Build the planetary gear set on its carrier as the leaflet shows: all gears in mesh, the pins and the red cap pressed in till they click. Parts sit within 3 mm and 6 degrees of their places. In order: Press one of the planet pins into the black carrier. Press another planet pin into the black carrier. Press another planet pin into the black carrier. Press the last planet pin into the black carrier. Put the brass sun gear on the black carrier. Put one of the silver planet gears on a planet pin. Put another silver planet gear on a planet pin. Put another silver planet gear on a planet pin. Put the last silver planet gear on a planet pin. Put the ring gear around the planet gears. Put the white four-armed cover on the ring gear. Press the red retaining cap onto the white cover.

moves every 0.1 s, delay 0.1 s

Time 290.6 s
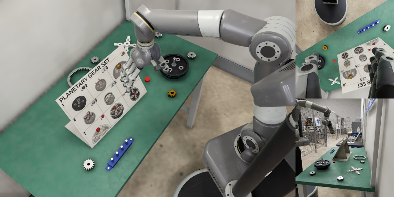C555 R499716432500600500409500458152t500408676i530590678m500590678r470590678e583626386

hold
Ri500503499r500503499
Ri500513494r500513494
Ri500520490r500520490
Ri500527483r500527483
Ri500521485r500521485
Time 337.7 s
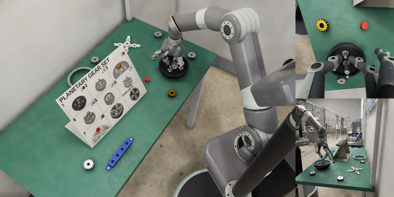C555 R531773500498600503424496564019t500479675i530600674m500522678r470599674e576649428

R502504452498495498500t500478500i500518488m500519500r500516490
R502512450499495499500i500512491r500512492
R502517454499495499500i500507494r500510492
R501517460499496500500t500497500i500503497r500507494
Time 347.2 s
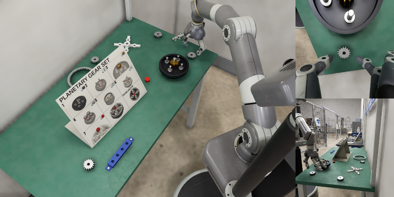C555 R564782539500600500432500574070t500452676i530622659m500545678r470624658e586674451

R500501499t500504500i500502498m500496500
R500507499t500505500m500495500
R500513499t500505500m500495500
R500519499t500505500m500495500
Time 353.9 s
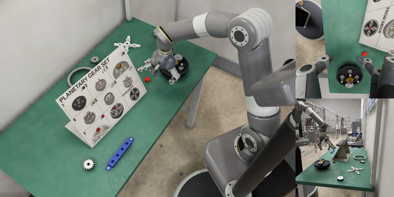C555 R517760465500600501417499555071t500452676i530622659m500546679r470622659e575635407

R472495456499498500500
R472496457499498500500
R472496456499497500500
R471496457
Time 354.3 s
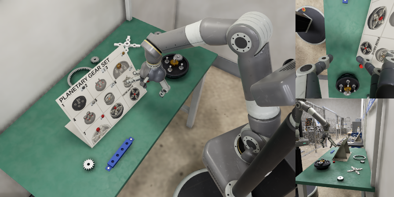C555 R505758445500600501415499553071t500452676i530622659m500546679r470622659e572633399

R471495457500498500500
R471495457500498500500
R471496456500498501500
R472496457500498501500
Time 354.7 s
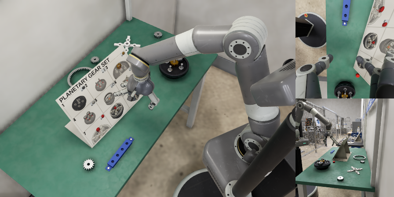C555 R492756426500600501413500550071t500452676i530622659m500546679r470622659e568632394

R472496457499498500500
R471496457499498500500
R470498457500497500500
R469498457
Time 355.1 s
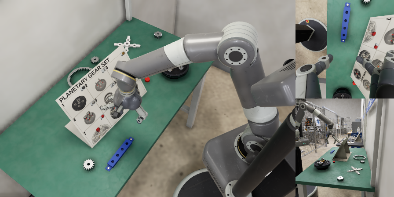C555 R479755407500600500412500548071t500452676i530622659m500546679r470622659e562634389

R469500458500498500500
R468503460500498501500
R466507462499498501500
R464510465499498501500
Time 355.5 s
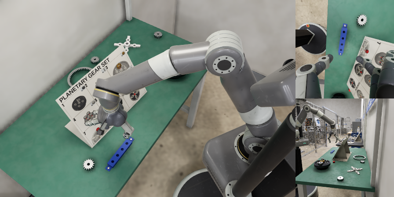C555 R465755388500600501411500545071t500452676i530622659m500546679r470622659e552638385

R462516470500498500500
R462522475
R462529481500499501500
R464534487
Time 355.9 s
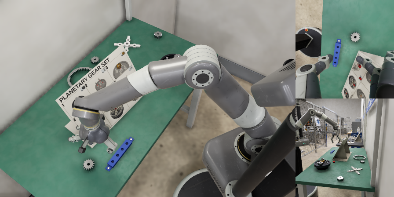C555 R449762374501600500409501542071t500452676i530622659m500546679r470622659e537649382

R470535491
R477533494
R487526497
R495519500
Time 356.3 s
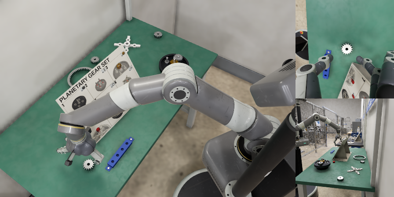C555 R435777369501600500409501542071t500452676i530622659m500546679r470622659e523665379

R499510501
hold
hold
R500499501
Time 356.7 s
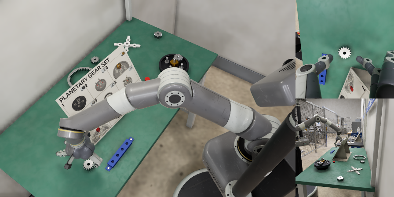C555 R434782369500600500409500542071t500452676i530622659m500546679r470622659e521668379

R500501501t500504500i500503497m500495500r500503497
R500506500t500505500
R500513500t500505500m500495500
R499519500t500505500i500503497m500494500r500503497
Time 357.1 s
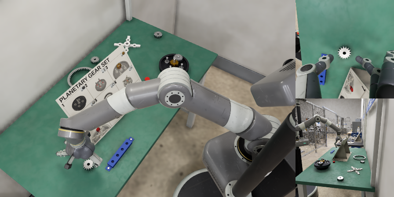C555 R433783369500600500409499542065t500455676i530622660m500543679r470621660e521668379

R499521500t500505500m500494500
R500518500t500505500m500494500
R501512500t500505500m500494500
R500506500t500505500m500494500
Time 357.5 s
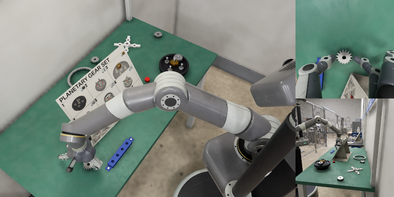C555 R433792369500600500409500542054t500460676i530621661m500537679r470621661e518673379

Rt500501500m500494500
Rt500503499m500496498
Rt500507498i500501499m500490497r500502499
Rt500512497i500497502m500484495r500497502
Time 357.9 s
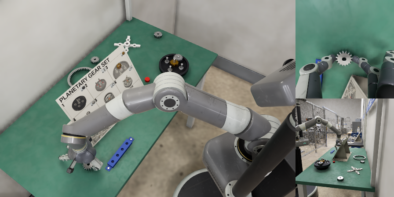C555 R433793369500600500409499542048t500461676i530621661m500533678r470621661e518673379

Rt500513497i500494505m500482495r500493505
Ri500494505m500482495r500492506
Ri500495503r500492506
R501498500i500496503r500492505
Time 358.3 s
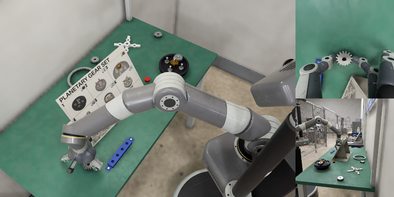C555 R433793369500600500409500542046t500463676i530612667m500532678r470614666e518674379

R501488501499500500500i500496503r500492505
R501476501i500495503r500492505
R507463501i500498501r500492505
R515456501500500499500r500493504
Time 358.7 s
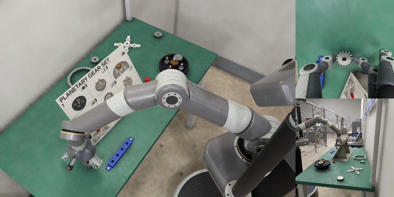C555 R434787370499600499409500542046t500463676i530606671m500532678r470604672e519671380

R527457503i500497501
R537464506500501500500
R543472511500502500500i500495503r500498501
R545479516500502499500i500494503
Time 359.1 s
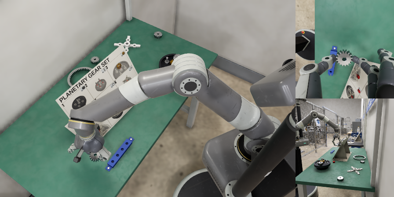C555 R447770371499600500410499543045t500463676i530603672m500532678r470599675e531655381

R543485525500503499500
R540489532500503499500
R538491538500503498500i500497501r500499500
R535493540500503498500
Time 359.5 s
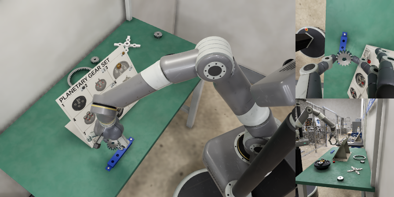C555 R465764383499600500411499546045t500463676i530598675m500532678r470597676e547641384

R533495542500503499500i500497501r500499500
R532496543500503499500r500498501
R531497544500503499500
R529498544500503499500
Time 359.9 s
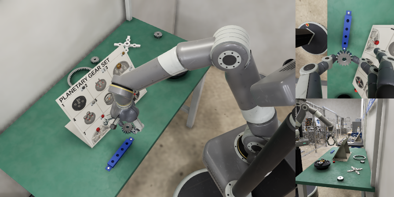C555 R480762402500600500414500550045t500463676i530595676m500532678r470595676e558636388

R528498544500503500500
R529498545500503500500
R530498544500503499500
R529498544500503499500
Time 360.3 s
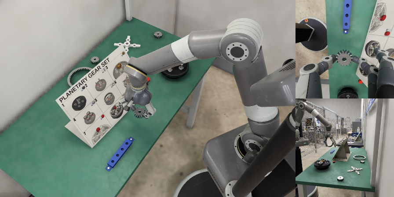C555 R492761421500600499416500554045t500463676i530594676m500532678r470595677e566633393

R528498545500503499500
R528498545501503500500
R528498545501503500500
R527498545500503499500
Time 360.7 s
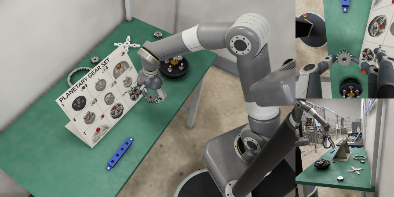C555 R505761441500600500418500558045t500463676i530594676m500532678r470595677e571633398

R526498545500503499500
R526499546501503500500
R525500547
R523500548500501500500e507510524
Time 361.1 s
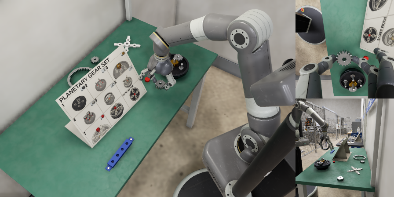C555 R516761461500600500421500561045t500463676i530594676m500532678r470595677e574634404

R520501549
R518502549
R515503549
R513505549
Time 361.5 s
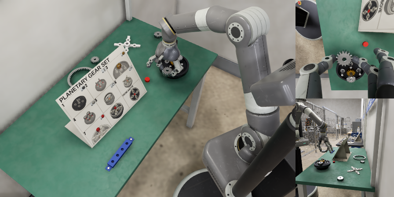C555 R525761483500600499421501561045t500463676i530594676m500532678r470595677e576640416

R511511545
R509515537
R506516522
R502515509
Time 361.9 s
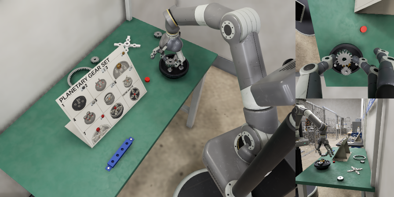C555 R530767501501600499421501562045t500463676i530594676m500532678r470595677e576649428

R500508502
R500501501
hold
hold
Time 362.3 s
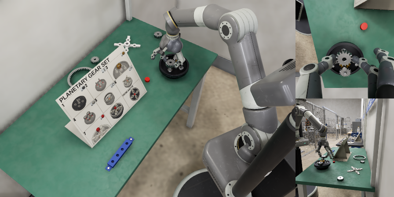C555 R530770503500600499421501562045t500463676i530594676m500532678r470595677e575652430

R500502499
R500504498
R500505498
R500505499
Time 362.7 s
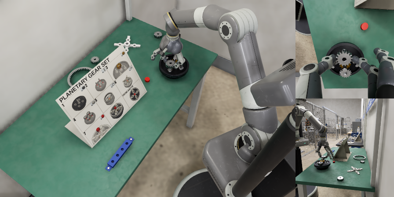C555 R530772502500600500421501562045t500463676i530594676m500532678r470595677e575652431

R501506500
R500507500
R500507500
R500507500
